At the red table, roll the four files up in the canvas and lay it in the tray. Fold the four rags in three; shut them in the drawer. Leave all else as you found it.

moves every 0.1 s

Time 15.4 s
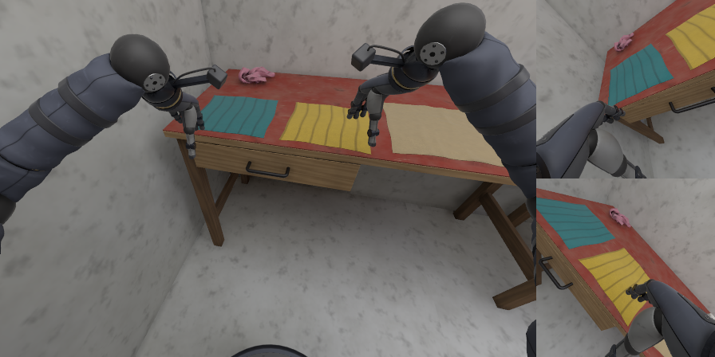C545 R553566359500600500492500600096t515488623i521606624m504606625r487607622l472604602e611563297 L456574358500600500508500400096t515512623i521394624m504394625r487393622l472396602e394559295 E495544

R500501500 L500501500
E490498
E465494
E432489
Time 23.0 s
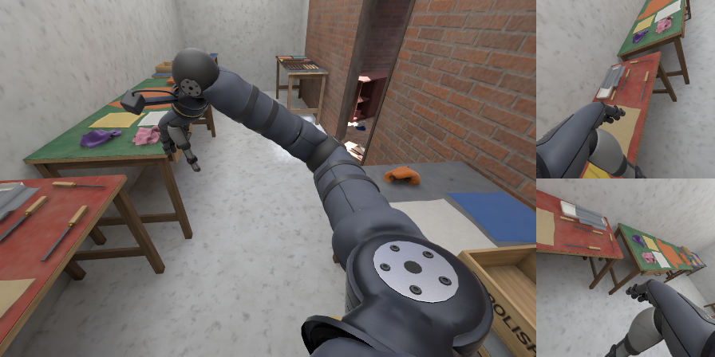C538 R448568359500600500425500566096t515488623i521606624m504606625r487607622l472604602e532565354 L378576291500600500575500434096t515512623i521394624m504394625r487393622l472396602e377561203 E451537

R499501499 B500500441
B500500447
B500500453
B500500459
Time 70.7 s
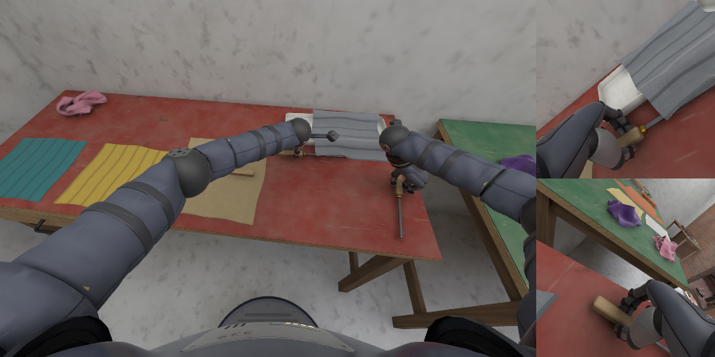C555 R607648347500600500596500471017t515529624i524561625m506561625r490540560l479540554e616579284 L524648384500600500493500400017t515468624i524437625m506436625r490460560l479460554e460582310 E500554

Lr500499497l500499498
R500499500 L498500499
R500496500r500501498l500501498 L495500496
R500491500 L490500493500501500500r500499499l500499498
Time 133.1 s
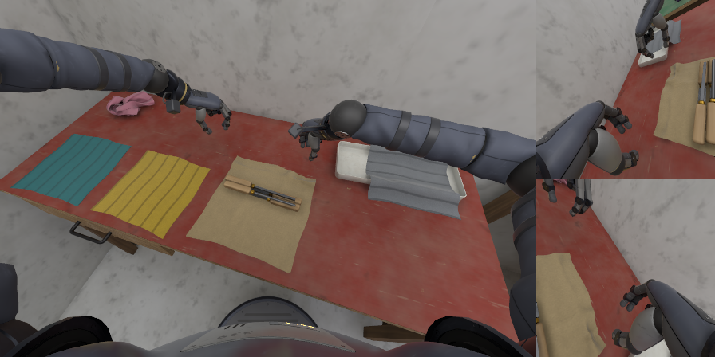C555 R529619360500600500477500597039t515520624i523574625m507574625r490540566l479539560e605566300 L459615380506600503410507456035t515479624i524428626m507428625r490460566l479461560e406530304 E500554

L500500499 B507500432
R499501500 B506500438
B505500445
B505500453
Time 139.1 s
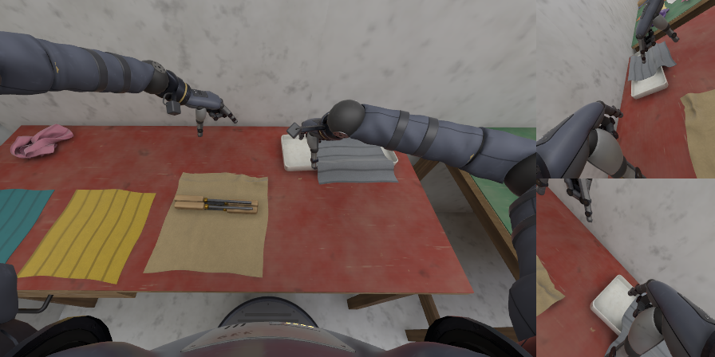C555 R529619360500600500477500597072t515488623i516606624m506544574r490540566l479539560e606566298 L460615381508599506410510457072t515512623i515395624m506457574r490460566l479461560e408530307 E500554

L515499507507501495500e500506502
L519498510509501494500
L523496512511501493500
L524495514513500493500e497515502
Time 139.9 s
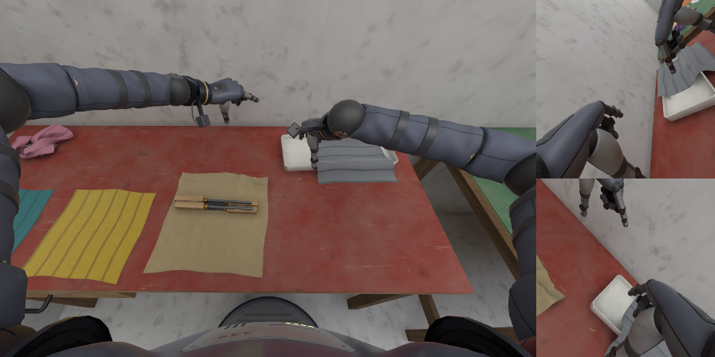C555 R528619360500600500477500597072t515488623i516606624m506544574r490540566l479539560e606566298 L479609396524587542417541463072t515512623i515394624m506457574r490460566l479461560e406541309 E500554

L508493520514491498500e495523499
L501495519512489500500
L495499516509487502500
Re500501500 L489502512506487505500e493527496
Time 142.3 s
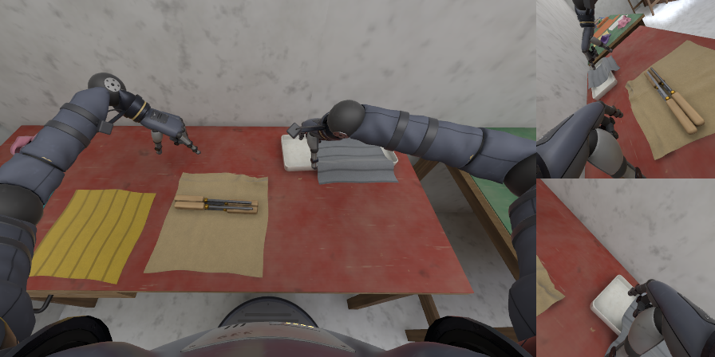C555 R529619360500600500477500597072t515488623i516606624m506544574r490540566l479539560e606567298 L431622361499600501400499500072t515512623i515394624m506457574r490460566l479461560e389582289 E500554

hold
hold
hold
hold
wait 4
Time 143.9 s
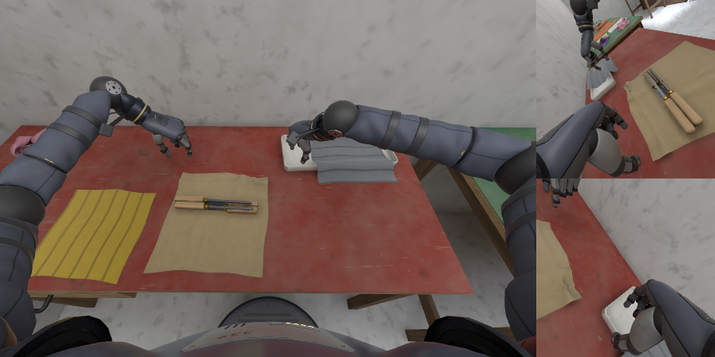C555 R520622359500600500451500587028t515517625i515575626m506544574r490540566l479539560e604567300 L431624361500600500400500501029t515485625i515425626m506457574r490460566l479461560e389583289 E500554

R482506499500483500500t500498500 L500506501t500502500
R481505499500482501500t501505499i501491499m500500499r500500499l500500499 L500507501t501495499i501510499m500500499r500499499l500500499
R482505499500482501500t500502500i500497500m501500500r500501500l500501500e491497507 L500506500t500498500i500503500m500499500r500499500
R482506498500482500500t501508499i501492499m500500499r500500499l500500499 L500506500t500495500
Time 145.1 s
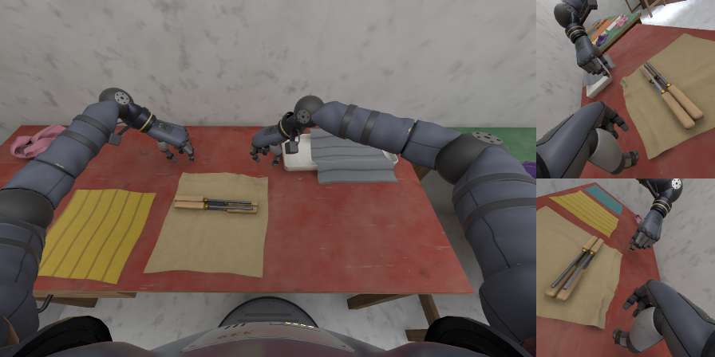C555 R496630358500600500403500524022t515521624i515572625m506543575r490540567l479539560e586572309 L431632362500600500400500501021t515479625i516428625m506456575r490460566l478461560e391585289 E500554

R487516499500485500500 L500513500
R490518499500487500500 L500515501
R493519499500490500500e485508502 L500516501
R494519499500492500500 L500516500
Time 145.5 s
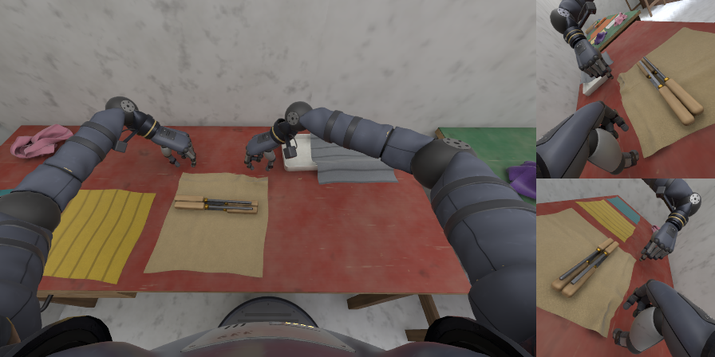C555 R492637357500600500400500506022t515521624i515572625m506543575r490540567l479539560e578577310 L431638362500600500400500501021t515479625i516428625m506456575r490460566l478461560e392588289 E500554

R495516499501494500500 L500513500
R497512499501496500500 L500509500
R499506500500498500500 L501505500
hold
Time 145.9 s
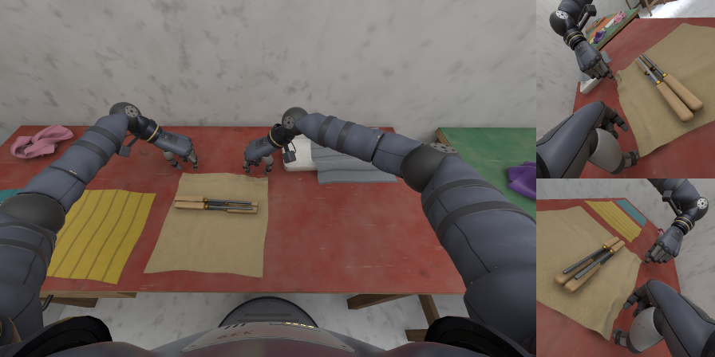C555 R491642357500600500400500501022t515521624i515572625m506543575r490540567l479539560e575579310 L431642362500600500400500501021t515479625i516428625m506456575r490460566l478461560e393589289 E500554

hold
hold
hold
R500504499 L500504499
R500508499500500501500 L501507499500500499500
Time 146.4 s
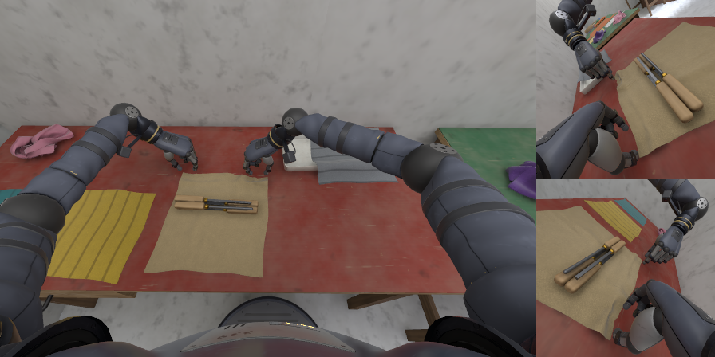C555 R491642357500600500400500501022t515521624i515572625m506543575r490540567l479539560e575580310 L431643362500600500400500501021t515479625i516428625m506456575r490460566l478461560e393589289 E500554

R500511499 L502510499
R500512499500500501500 L503512499500500499500
R500511499500500501500 L502512499500500499500
R500509499500500501500 L502509499500500499500
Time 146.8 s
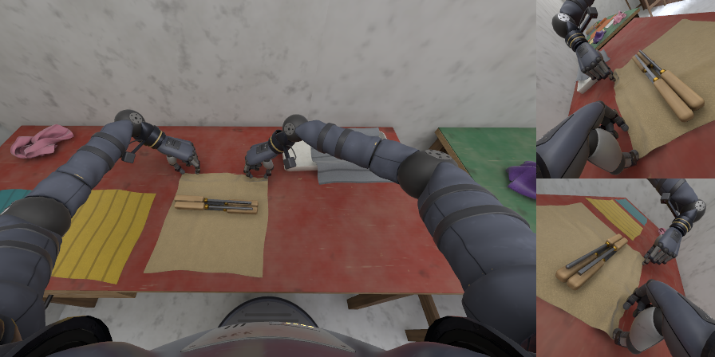C555 R491647357498600500400498501022t515521624i515572625m506543575r490540567l479539560e574583309 L432647361502600500400502501021t515479625i516428625m506456575r490460566l478461560e394591289 E500554

R500505499 L501505499
R500502499
hold
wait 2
R500502500 L500502500
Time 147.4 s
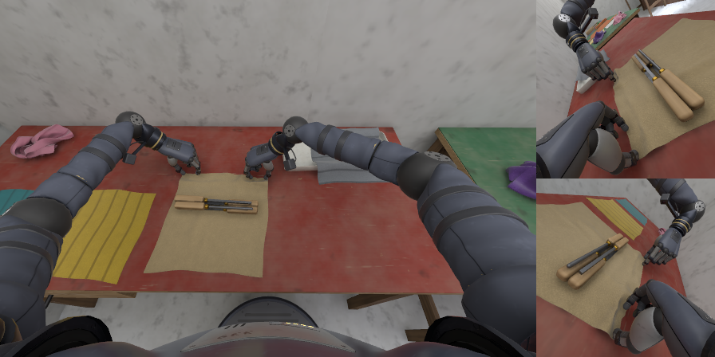C555 R491648356498600500400498501022t515521624i515572625m506543575r490540567l479539560e574583309 L432648361502600500400502501021t515479625i516428625m506456575r490460566l478461560e395592289 E500554

L501504500
R500502500 L501505500
R500502500 L500505500
R500503500 L500506500
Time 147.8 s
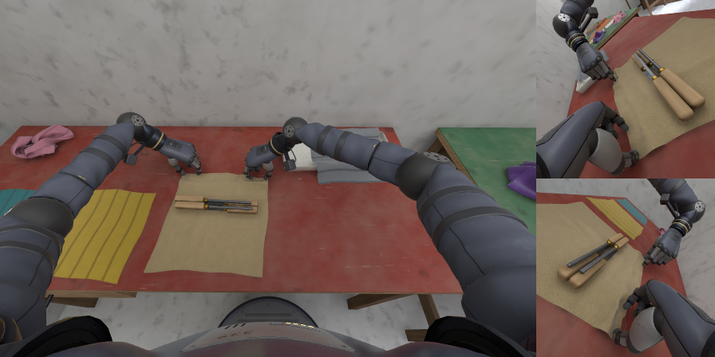C555 R491648357498600500400498501022t515521624i515572625m506543575r490540567l479539560e574584309 L432648362502600500400502501022t515479625i516428625m506456575r490460566l478461560e395592289 E500554

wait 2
Rt500504500i500496500 Lt499495500i499504500
R499503500t500505500 L501506499t499494500i499505500
R497503501i500496500 L503506499i500505500
R496503501500500501500t500504500i500496500 L504506500t500494500i500506500
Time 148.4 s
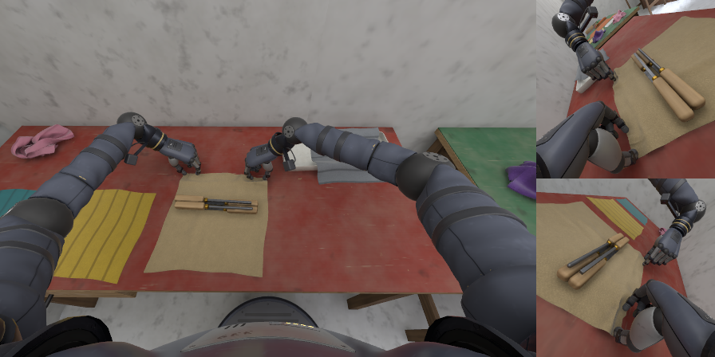C555 R490648357498600500400498501017t515525624i515569625m506543575r490540567l479539560e573584309 L432648362502600501400502501017t514476625i515432626m506456575r490460566l478461560e395592289 E500554

R496503501t500504500i500496500 L504506500t501494500i501506500
R497504500t500504500i500496500 L504506500t500494500i500506500
R497504500t500504500i500495500 L504506499t501493500i501506500
R497504501t500505500i500495500 L504506499499501499500t500493500i500506500
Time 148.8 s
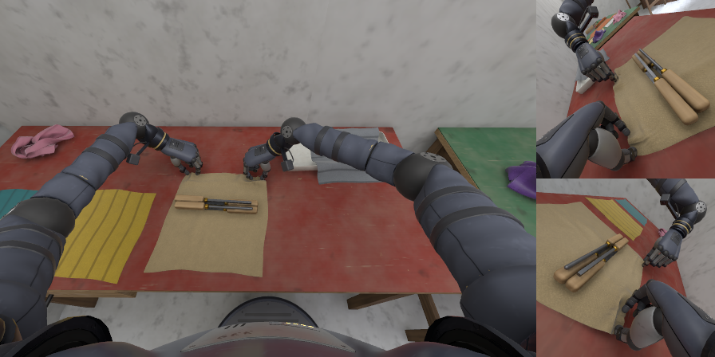C555 R489648357497600500400497501011t514528624i515564625m506543575r490540567l479539560e572584309 L434648362502600501400502501010t514472625i516439626m506456575r490460566l478461560e395592289 E500554

R496504501i500495500 L504506500t501492499i501506499
R496503501t501505500i501495500 L504506500t501492499i501507500
R497504501t501505500i501495500 L503506500t501492499i501506500
R497504500t501505500i501495500 L504505499i500506500
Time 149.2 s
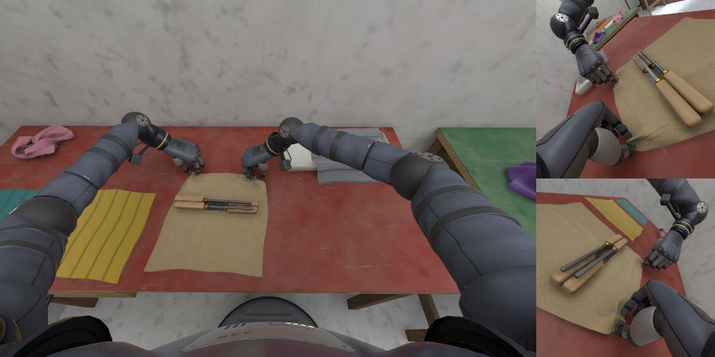C555 R487648357497600500400497501004t515532625i516558626m506543575r490540567l479539560e571584310 L435648362502600500400502501000t515465625i517446626m506456575r490460566l478461560e396592290 E500554

R496504500t500505500i500495500 L503505499t500495500i501507498
Rt500505500i500495500 L502505499t500498499i500503499
Rt500506500i500495500 Lt502484495i503516494m500500498r500499499l501499498
Rt500506500i501494499 L501506500t504471487i506530485m500500497r500500497l501500497
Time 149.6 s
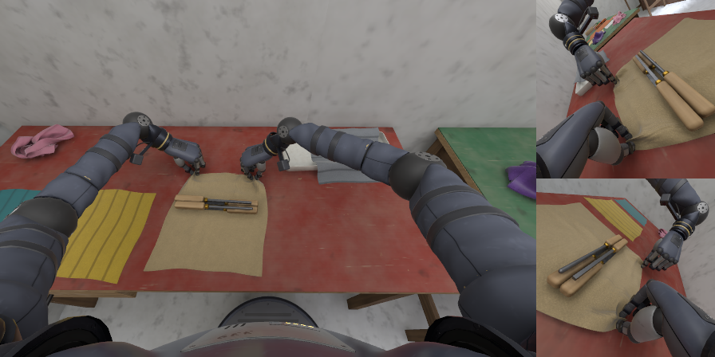C555 R486648357497600500400497501000t515536625i516553626m506543575r490540567l479539560e570584310 L436648362502600500400502501000t515464625i517448626m506456574r490460566l479461560e396593290 E500554

Rt500507499i501494498 Lt505462480i508538477m500500497l501500497
Rt501511497i502490497m500500499r500500499l500500499 Lm500500497r500500497l501500497
Rt503525490i505476489m500500497r500500497l500500497 Lt505461480i508536477m500500497r500500497
Rt505537481i508464479l501500497 Lm500500497r500500497l501500498
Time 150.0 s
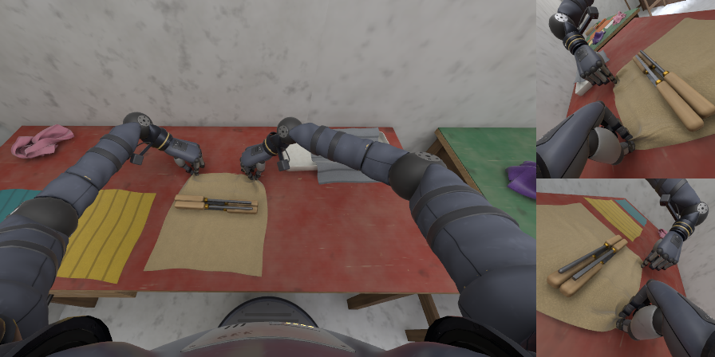C555 R486648357497600500400497501000t515538625i516552626m506544573r490540565l479539558e570584310 L436648362502600500400502501000t515463625i517450625m506456570r490460561l479461556e396593290 E500554

Rt505539478i508461476m500500497r500500497 Li508537476m500500497r500500497l500500498
Rm500500497r500500497l501501497 Lm500500497l500500498
Rm500500497 Lm500500497r500499497l500500498
R500503500m500500497r500500497 L500505500m500500497l500499498
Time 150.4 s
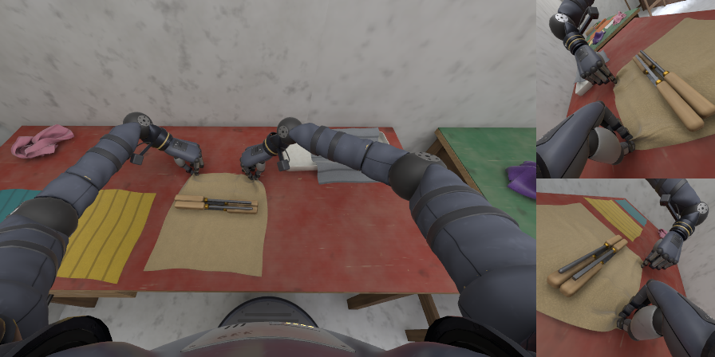C555 R486648357497600500400497501000t515539625i517552626m506544569r491540561l479540555e570584310 L436648362502600500400502501000t515463625i517450625m506456566r490460558l479461553e396593290 E500554

R500500499501500499500m500500497r500500497l500500498 L500502498500500500500m500500497
R500496499m500500497l500500498 L500497496501500500500r499499499l500499499
R500490497502500499500m500500497r500501497l500500498 L500491494502499501500m500499498l500499499
R500486496503500499500m500500497l500501498 L500486493503499501500r500499499
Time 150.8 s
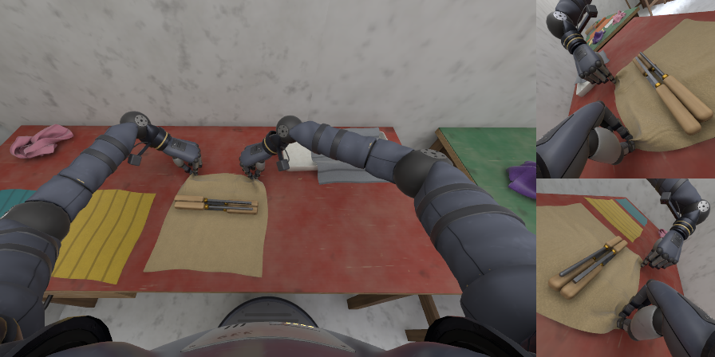C555 R487645355499600503400499501000t515539625i517552626m506544565r491540558l479540553e572582309 L436645359501600502400501501000t515463625i517450625m506455563r490459557l478459552e394592287 E500554

R500485494504500499500 L500485492503500501500r500499499l500499499
R500486493503500499500m500501498r499501499 L500486492503500500500
R500487492503500499500l500501499 L500487491504500500500r500499499
R500488491504500499500m500501499r499501499 L500487490504500500500
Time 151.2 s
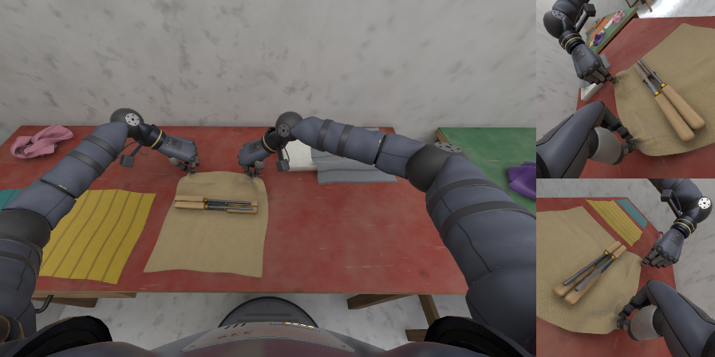C555 R487639352500600508400500501000t515539625i517552626m506545563r490541557l478541551e576579310 L436639356500600508400500501000t515463625i517450625m506455563r490458556l478458551e388591282 E500554

R500487490505500500500r500501499 L500487490504500500500
R500488489505500500500r500502499 L500488488505500500500
R500490487505500500500 L500490487505500500500
R500490486505500500500e510490500 L499490487506500500500
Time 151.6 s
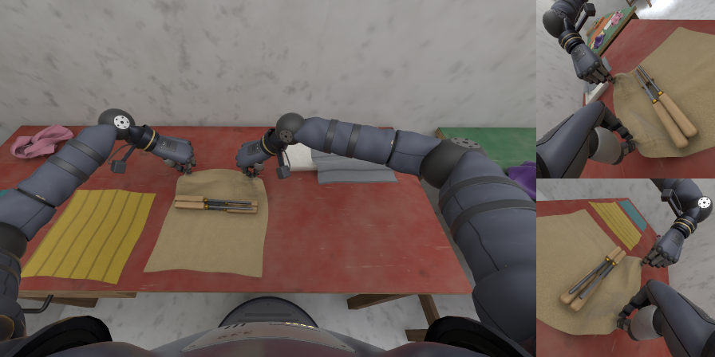C555 R486633348500599516400500501000t515539625i517552626m506545563r490543556l478542551e581575310 L436633351500599515400500501000t515463625i517450625m506455563r490458556l478458551e382590276 E500554

R500491486506500500500 L499491486506500500500
R500492485506500500500 L500492485506500500500
R500493484506500500500 L500493484506500499500
R500494483506500500500 L500495483506500499500
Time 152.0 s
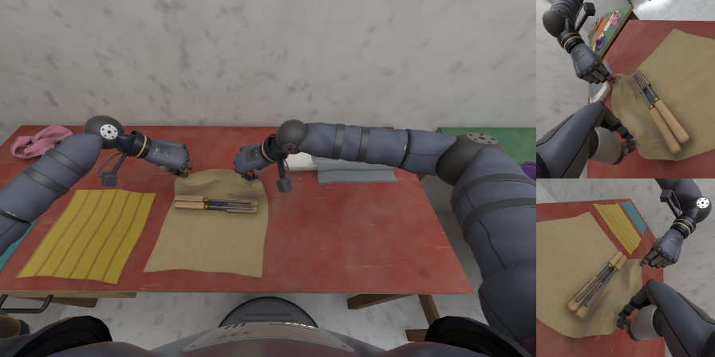C555 R486629341500597525400500501000t514539625i517552626m506545563r490543556l478542551e585572309 L436629345501597525400500500000t515463625i517450625m506455563r490458556l478458551e376587268 E500554

R500497483507500500500 L500497483507500500500
R500499482507500499500 L500498483507500500500
R500500482507500499500 L500500482507500500500
R500501482507500500500 L500501482507500500500
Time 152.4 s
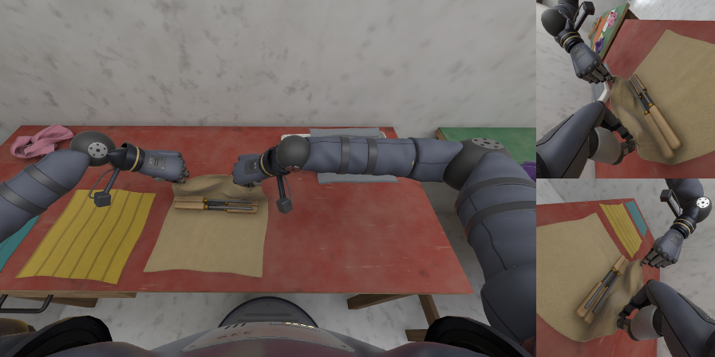C555 R486628334501593536400500501000t514539625i517552626m506545563r490543556l478542551e588574307 L436628337500593535400500500000t515463625i517450625m506455563r490458556l478458551e371583258 E500554

R500503482507500500500 L500503482507501500500
R500505482508500500500 L500504483507500500500
R500506483508500500500 L500506483508500500500
R500507483508500499500 L500507483508500500500
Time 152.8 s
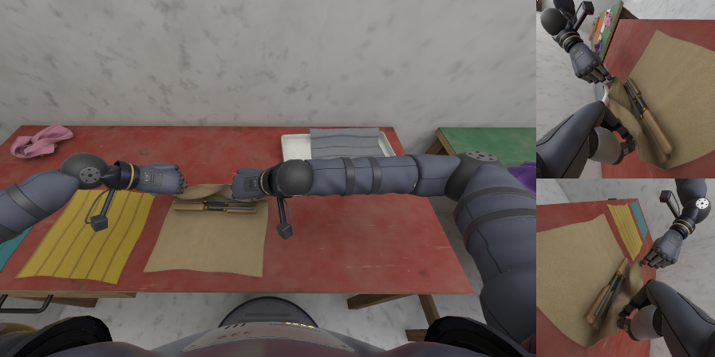C555 R486629327501589546400500501000t514540625i517552626m506545563r490543556l478542551e590579305 L436630330500589546400500501000t515463625i517450625m506455563r490458556l478458551e366577249 E500554

R500509484508500499500 L500509484508500500500
R500511485508500500500 L500511485508500500500
R500512486508500500500 L500512485508500499500
R500512487508500500500 L500512486508500499500
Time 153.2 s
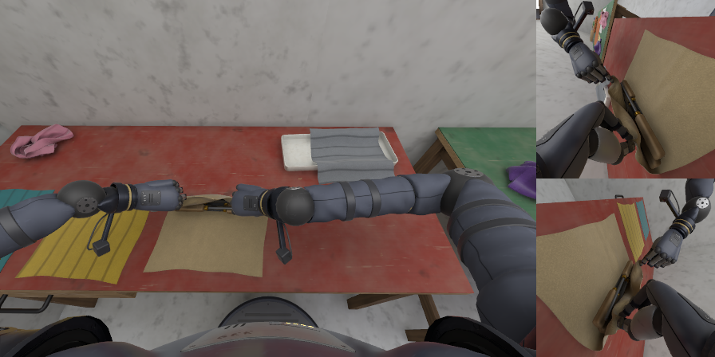C555 R486634321501582557400501501000t514540625i517552626m506545563r490543556l478542551e589587301 L436634324501582557400501501000t515463625i517450625m506455563r490458556l478458551e363570243 E500554

R500510489507500500500 L500510490506500500500
R500507492504500500500e499507497 L500507493504500500500
R500504496502500500500 L500504496
hold
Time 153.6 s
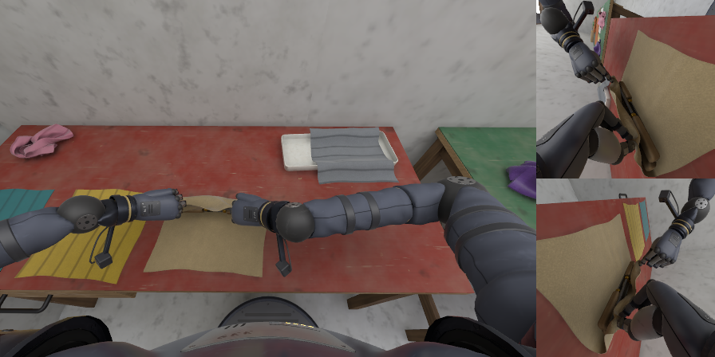C555 R486635318501579562400500501000t514540625i517552626m506545563r490543556l478542551e589590299 L436636322501579561400501501000t515463625i517450625m506455563r490458556l478458551e362567241 E500554

hold
R500501500
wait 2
R500502499501500500500 L500502499502500500500
R501504497503500500500 L499504497504500501500i508537476
R501506495505500500500 L499507495505500501500
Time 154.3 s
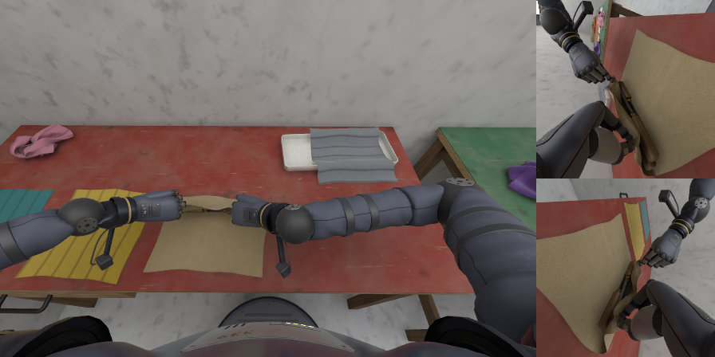C555 R486636318501577563400500501000t514540625i517552626m506545563r490543556l478542551e589592299 L436636321500578563400500501000t515463625i517450625m506455563r490458556l478458551e362566240 E500554

R501508494506500500500 L499508494506500500500
R501509493507500500500 L499509494507500500500
R501510493508500500500 L499509494508500500500
R501510494509500500500 L500509495508500500500
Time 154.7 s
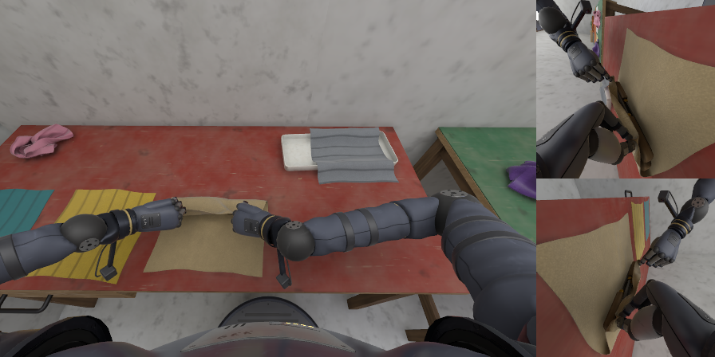C555 R487639315501571571400500501000t514540625i517552626m506545563r490543556l478542551e589597295 L435639319500571571400500501000t515463625i517450625m506455563r490458556l478458551e362566238 E500554

R501510495508500500500 L500510495508500500500
R501510496508500499500 L500510496508500500500
R500509497507500499500 L499509497507500500500
R500507498505500500500 L499507498506500500500
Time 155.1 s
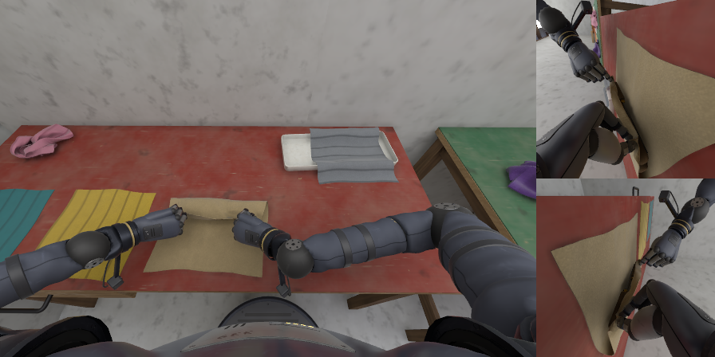C555 R487643314502562579400501501000t514540624i517552626m506545563r490543556l478542551e588602291 L435643318501562578400500501000t515463625i517450625m506455563r490458556l478458551e363573231 E500554

R500505499504500500500 L499505498504500500500
L500503499
R500502499
hold
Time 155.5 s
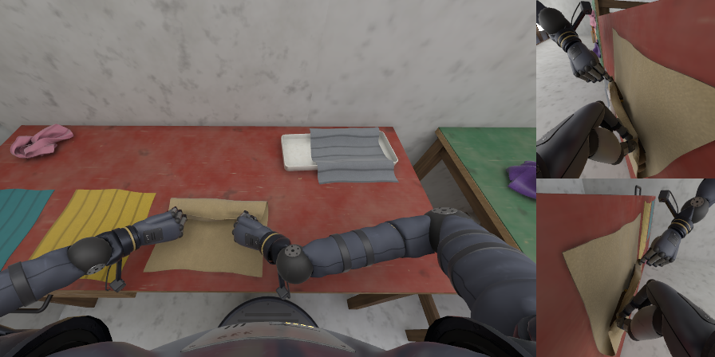C555 R487644314501559581400501501000t514540624i517552626m506545563r490543556l478542551e588604290 L435644317501559581400500501000t515463625i517450625m506455563r490458556l478458551e364575229 E500554

hold
L500501500
hold
R501501500t505532483i507467481m500500501r500500501l500500501 Lt504467483i506531481m500500501r500500501l500500501
R502501499t502511494i502489494m500499505r500498504l500500503 L499502499t502487494i502510494m500501505r500502503
R503501498t501489499i499515500m500500506r500498508l501498506 L497502498t500509499i498485500m500503508r500502505l501502505
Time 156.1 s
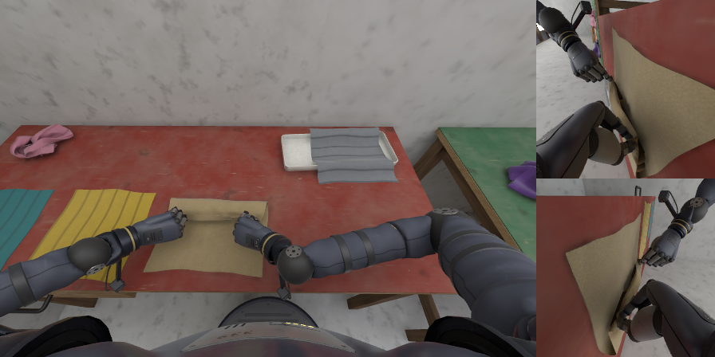C555 R487644314501559581400501501000t514539624i516553625m506544566r490542558l478542553e589603289 L435644317501559580400500501000t515463624i517449625m506456566r490459558l478458552e364575229 E500554

R503502498t501482500i499520500m500498508r500498508l501498507 L497501498t500516500i498477501m500501508r500502508l501502507
R503502498t501479501i498522500m500499506 L497502498t501519501i498476500m500500506
R503501498t500488501i499512500m500500505r500499503l500499503 L497502498t500511501i499487500l500501504
R503501499t500496500i500503500m500500502 L497501499i500497499m500500502r500500502l500500502
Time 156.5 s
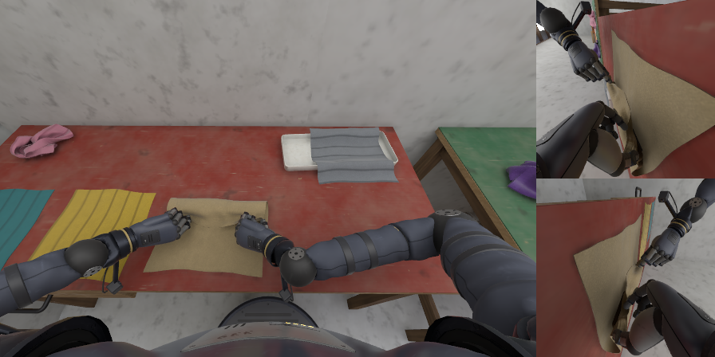C555 R489644313501559581400501501024t515520624i515574625m506543573r490540566l479539559e590604289 L433644316501559580400500501023t515480624i515426625m506457573r490460565l479461559e364573229 E500554

R503502499t500501500i500499500m500500501r500500501 L497501499t500499500i500502500l500500501
R503502498m500500501 L497502498t500499500m500500501
R503501498 L497502498
R503501498i500499500 L497501498
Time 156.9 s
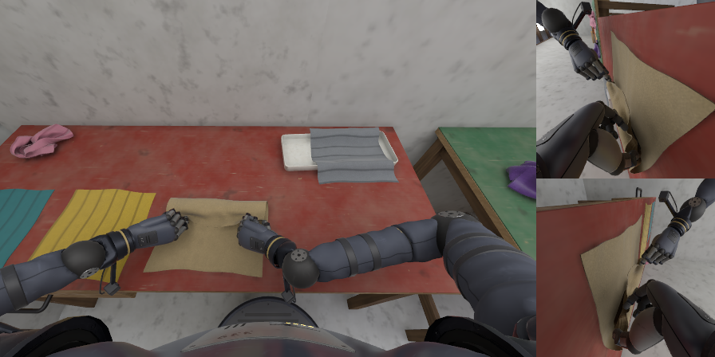C555 R490644312502559581400501501022t515521624i515573625m506543574r490540566l479539560e591604288 L432644316501559580400500501022t515479624i515427625m506457574r490460566l479461559e363572229 E500554

R503501498 L498501498
R502501499 L499501499
hold
hold
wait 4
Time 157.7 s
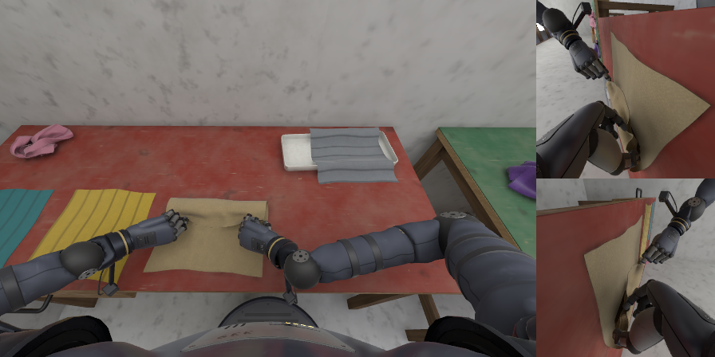C555 R491644312502559581400501501022t515521624i515572625m506543574r490540566l479539560e592603287 L432644315501559580400500501022t515479624i515428625m506457574r490460566l479461559e363571228 E500554

Le499498502
hold
Le499496505
hold
